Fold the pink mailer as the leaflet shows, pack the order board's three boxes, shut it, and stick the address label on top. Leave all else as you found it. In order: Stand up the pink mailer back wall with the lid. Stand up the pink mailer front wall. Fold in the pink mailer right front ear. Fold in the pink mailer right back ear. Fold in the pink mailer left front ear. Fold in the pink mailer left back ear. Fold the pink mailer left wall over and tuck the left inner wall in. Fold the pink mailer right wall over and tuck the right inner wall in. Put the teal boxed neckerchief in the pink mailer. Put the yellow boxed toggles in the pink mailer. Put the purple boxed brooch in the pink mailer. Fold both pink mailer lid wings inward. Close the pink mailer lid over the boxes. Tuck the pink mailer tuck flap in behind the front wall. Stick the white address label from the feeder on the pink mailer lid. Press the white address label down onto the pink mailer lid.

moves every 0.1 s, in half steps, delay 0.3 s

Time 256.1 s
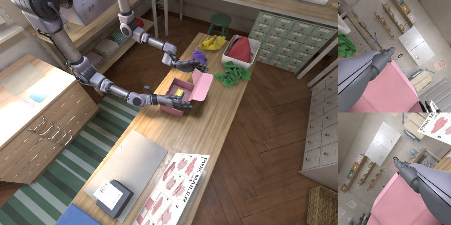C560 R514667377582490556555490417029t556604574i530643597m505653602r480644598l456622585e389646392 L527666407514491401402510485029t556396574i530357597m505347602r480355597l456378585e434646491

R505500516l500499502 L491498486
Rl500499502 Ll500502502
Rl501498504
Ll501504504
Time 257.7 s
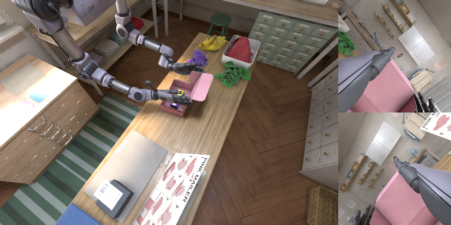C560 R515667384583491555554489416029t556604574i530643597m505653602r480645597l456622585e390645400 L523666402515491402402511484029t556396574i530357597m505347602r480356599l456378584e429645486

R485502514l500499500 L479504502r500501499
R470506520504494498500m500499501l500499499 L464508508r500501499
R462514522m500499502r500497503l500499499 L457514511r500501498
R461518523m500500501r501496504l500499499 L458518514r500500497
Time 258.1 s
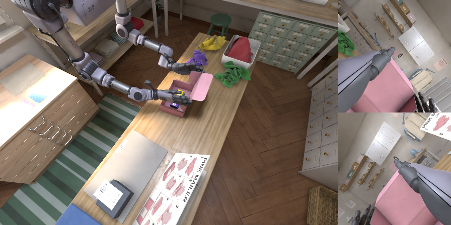C560 R514666384583491555554489416029t556604574i530643597m505653601r480646597l456623585e390645400 L522666402515491402402511484029t556396574i530357597m505347602r480356599l456378585e428645486

R462522522l500500498 L461522513r500499496
R466524520r500498502l500500498 L461524513r500499500
R470524518506496502500m500501499l500501498 L465526511497504508500r500501503
R473524517506496505500l500501497 L467528511499504509500
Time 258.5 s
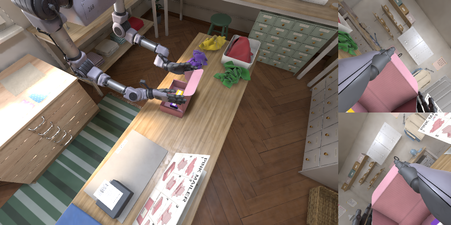C560 R505669388583491555554489417029t556604574i530643597m505654602r480645597l455624583e382644402 L513669406515492401402512484030t556396574i530357597m505346601r480356596l456378585e421644490

R473526517506496505500m500499500l500501497 L470528510499502509500r500499500
R475528514506496505500m500500499l500501497 L471530509499502509500r500499499
R476530512505496506500m500500499l500501496 L474532508500504510500
R480528510505496506500m500500501l500501496 L477532508499504512500
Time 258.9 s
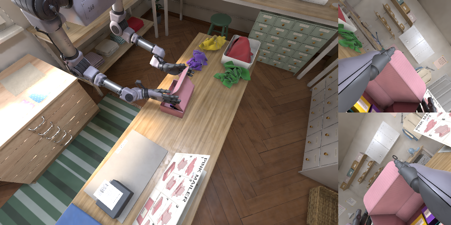C560 R499675391583492555555492417030t556604574i530643597m505654601r480646596l455625581e377643404 L507674409515493401402509484030t556396574i530357597m505346601r480356598l456378585e417643492

R482532511505498506500m500499501r500497504l500502495 L480532507499502512500
R485532511505498506500r500496504l500502495 L484530505
Rt499500501m500500499r501496505l500502495 L490518503499502504500
Rm500501500l500501496
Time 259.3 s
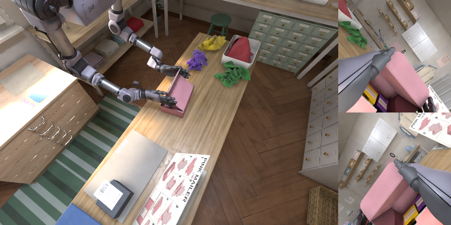C560 R495680393583494556555496417030t556604574i530643597m505655601r480646596l455626580e375643404 L502680410515495401401504485030t556396574i530357597m505346601r480356598l456378586e416643493

R500504503r501495506l500501496
Rt500499500m500499501l500501496 Ll501504503
R499504502500492503500t499500500l500501496 L498502503500504503500l501503503
R492502494498478506500m500496504r501495506l500501497 L497500510506516502500l501502502
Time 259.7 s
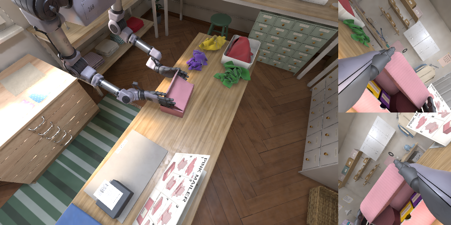C560 R493682394583495555555497417030t556604575i530643597m505655601r480646596l455627578e375643404 L501683411514496401401502485030t556396574i530357597m505346601r480355597l456380587e416643494

R488502486496466509500m500501498l500501497 L497498518512528501500
R486500482492462511500t501500500m500503495l500500499 L499498522512532501500
R484500481490460510500t500501500m500505494l501498503 L499498522513534499500r500502502l500502502
R483500483492460511500r500496503l501497504 L496498522513534499500l500501501
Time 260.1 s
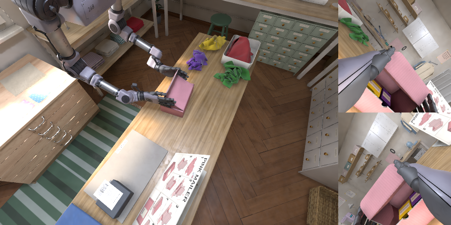C560 R492683393578499563563497422028t556603575i530643597m505649608r480645597l455627578e374643403 L500683412508499400400503492030t556396574i530357597m505346601r480354596l456380587e415643495

R486498482490462510500r500497503 L497496520516532499500r500501502
R489500485487466511500r500497503 L501498518518530499500r500502503
R492502484483468513500l500501499 L505500516521532495500r500502502l500501501
R495502484482468511500r500498502 L508500516522532494500
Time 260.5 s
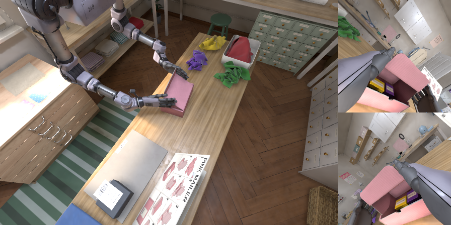C560 R487683390555511583584497445028t556604574i530643597m505651606r480643599l456622585e373644391 L499683418481511402402502519030t556396574i530357597m505346601r480355597l456380587e419643502

R495502484482468511500 L507500518522530494500l500498498
R493502485481468513500m500500499l500501498 L507500518522530494500r500499499
R495502486479470512500 L507502515522530494500
R497504488476472510500m500500499r500499500 L508504513523528489500r500499499l500499499
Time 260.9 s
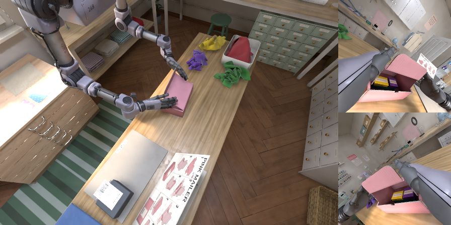C560 R485684387535524590593498464028t555604574i530643597m505651606r480642600l456623585e376644385 L499683421463525411408501539030t556396574i530357597m505346601r480357599l456380588e424644504

R497506488474476508500m500505494r501500500l500501498 L507506510525524486500r500499499
R498508489474476508500l500501499 L506508509525524486500
R498508489472476507500r500500501l500502497 L507506508523524485500
R498508489472474507500r500500501l500501498 L507506508523526485500
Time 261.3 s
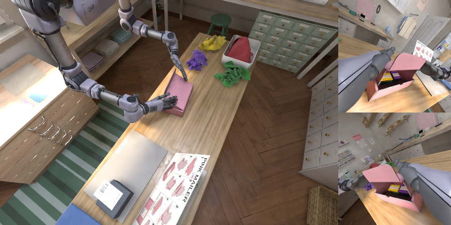C560 R483685384514542590599501485026t556604574i530643597m505648609r480642600l456621586e382645380 L500685424448542426418499557030t556396574i530357597m505346601r480356598l456378586e432645505

R497510490472474507500r500501500l500502498 L506508509525526483500
R499516487469472502500 L510514510524528478500
R501522486465470497500r500500499 L511520513524530473500
R501524486462470497500r500498502l500502498 L511524513523532472500
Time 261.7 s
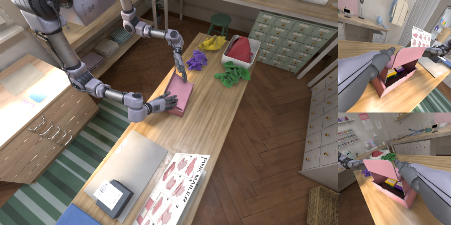C560 R482687380494562578600504505028t556604574i530643597m505651606r480645597l456621587e391645379 L501687427441562448431495572030t556396574i530357597m505346601r480355597l456378585e438646499

R498526486465470497500 L509524511521530471500r500501501
R501528486468472494500 L512526511520528470500
R502532484468474489500 L513528509515526469500r500501501
R503532485469476488500r500501498l500499501 L513530509512524469500
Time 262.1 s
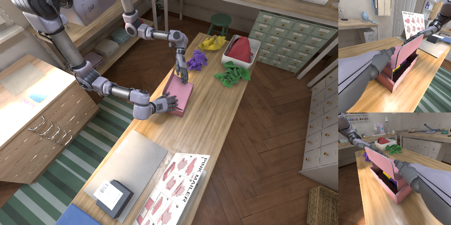C560 R482692377483579559597505522028t556604574i530643597m505651606r480644598l455623584e397646381 L503692430446578470446495584030t556396574i530357597m505346601r480355597l456378585e442646493

R504528488473480490500 L511526508510520473500
R502518494486488495500r500501497 L506514505506510485500
Rr500501496l500499501
Rr500502496
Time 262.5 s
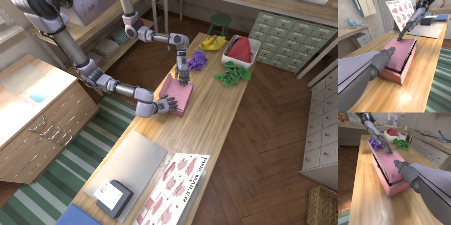C560 R482698372482592535592503539028t556604574i530643597m505651606r480643600l455623584e401645385 L507699433462592488462496592030t556396574i530357597m505346601r480355597l456378585e442646487

R502502501r500502495 L500502500500500500500
Rm500501498r500502496
R500500500499500502500m500502497r500501499
Rm500503496r500500501 L500500500
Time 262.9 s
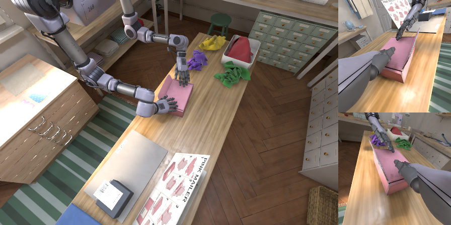C560 R482700372483593531590503543028t555604574i530643597m505651606r480645596l456622586e402645386 L507700434466593490464497593030t556396574i530357597m505346601r480355597l456378585e441646486

R500500500r500500502
R496494502497496500500m500504495r500498504
R481474506491484499500m500504495r500498503
R462462514487474498500m500504495
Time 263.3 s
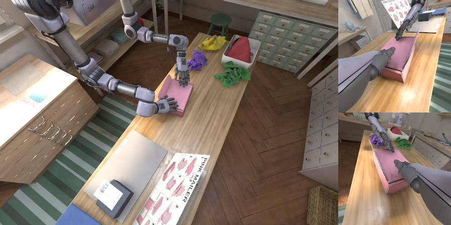C560 R482700372482593531590503543028t555604574i530643597m505651606r480646595l456622586e403645386 L507700434466593490464497593030t556396574i530357597m505346601r480355597l456378585e441646486

R445472534488476496500m500504495 L500502500
R436488550492486497500m500502497
R437500548m500502497 L499502502
R446506540502504501500m500502497
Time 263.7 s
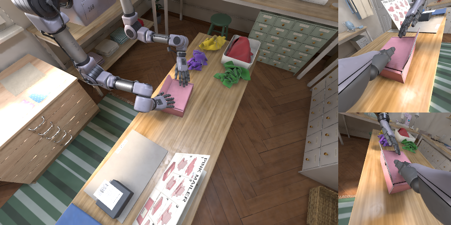C560 R477694373480596522584505553029t555604574i530643597m505652604r480644598l456622586e401646389 L507700434466593490464497593030t556396574i530357597m505346601r480355597l456378585e441646486

R448514541505510504500m500502497 L501502498r500501502
R445522551506516505500m500503496 L500504500
R452528556509520501500m500503497 L499506502
R464532553513522502500m500501498 L499506502r500501501
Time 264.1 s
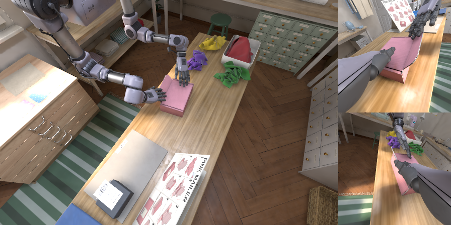C560 R464694383481596520584505555029t556604574i530643597m505652604r480644598l456622586e390645402 L508700434466593490464497593030t556396574i530357597m505346601r480355597l456378585e442646486

R476536550522524507500i500499502m500497503 L499508502r500502502
R487538545528524506500m500498502 L500508500r500502502
R495544541521524495500i500500501m500498502r500497504 Lr500502502
R502552541513522489500i500500499m500499501r500497504 L498506503r500503504
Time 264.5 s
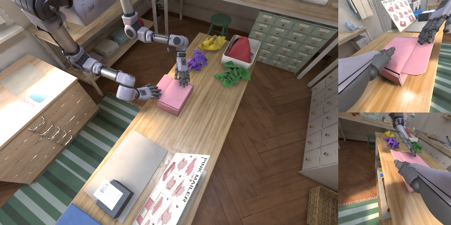C560 R455700395484594531591502541031t556604574i530643597m505656599r480646595l456622586e379642412 L508701434466594489464498593030t556396574i530357597m505346601r480353595l456378585e442646486

R513556539515518493500m500499501l501497504 Lr500504505
R525554530518514503500r501494507 Lm500501501
R530550517515508513500i500499500r501493509l502492511 Lr501504505
R524546508511504518500i500499500m500497504r501491512l503490516 Lr501505506
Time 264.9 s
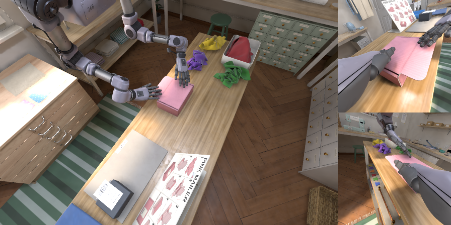C560 R457706402507589545597483519029t556604574i530642599m505655600r479651589l454630574e369639414 L508701433467594488463499593030t556396574i530357597m505346601r480352594l456378585e441646487

R509540509i500499500m500496504r501489515l503488519
Ri501505494m500495505r501488516l504485522 Lr501506507
Ri501505493m500495506r502487517
Ri501506493m500493508r502486518l504484522 Lm500501501r501507508
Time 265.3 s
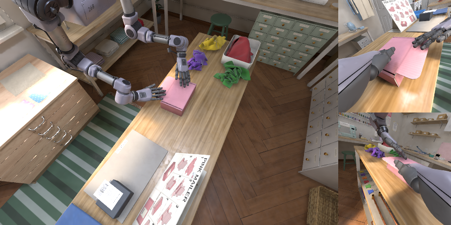C560 R464709403517588545596474513029t556604574i530638603m505657598r479653586l453632569e371640414 L508701433467594488463499593030t556396574i530357597m505346601r480352594l456378585e442646486

R490534510515496531500i500499500m500494507r502485518l504482523 Lr501508508
Ri500499500m500495506r502484519l505481524 Lr501508509
R488536513i500502497m500495506r502483519l505480524 Lr501509509
R488516513m500495506r502482519l505478525 Lr501509509
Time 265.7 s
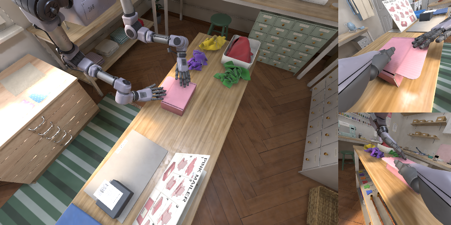C560 R465709403518588545596474513030t556604574i530642599m505655600r479651588l454631571e371640414 L509701433467594488463499593029t556396574i530357597m505347602r480353595l456378585e442646486

R487484515r502481520l505477525 Lm500499500r501509510
R478454506r502481518l505478522 Lr501509509
R467428488i500499500m500502498r502485513l505478518
R462422467i500503496m500504496r501490508l504483511 L493492502r501508508
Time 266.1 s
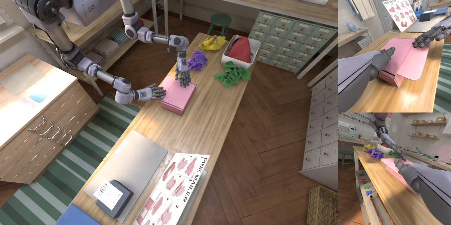C560 R465706402517588545596475513027t555604574i530640601m505650605r480646596l455626580e371639414 L509701433467594488463499593029t556396574i530357597m505347602r480355597l456378585e441646486

R463430456r499506495l500501500 L496468502
R460446456m500502498r499512490l497513491 L504450498
R460448453r499513489l496516488 L516440492r500498498
R470460466i500499500r499509491l497511490 L517454490r499494494
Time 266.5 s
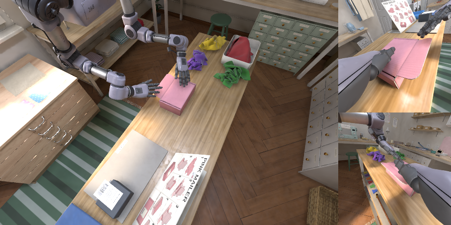C560 R458691399507587549598484513027t555604574i530639602m505652603r482628613l460601602e367638415 L508699434467594489464498593030t556396574i530357597m505346602r480360602l456378585e441646486

R488482486i500502497r499506494l498507493 L509480494r499493493
Ri500503496l499505495
L500500503
L500500500
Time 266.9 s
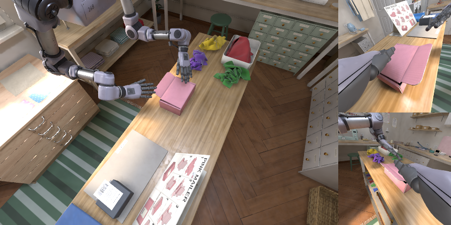C560 R450682391505586550598486514027t556604574i530639603m505654602r480644599l456619588e354636400 L510689432466593490464497593030t556396574i530357597m505346602r480357599l456378585e444646484

Rr500500499
R500480500 L500478500
R500448500r500499500 L500440500
R498448499 L501438498
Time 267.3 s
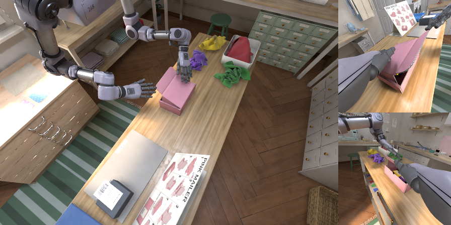C560 R451682391505586551598486514028t555604574i530640601m505654602r480645598l456622585e354636400 L510688432466593490464497593030t556396574i530357597m505346602r480356598l456378585e444646484

R500474500 L500468500
Rr500501500
hold
R500500500
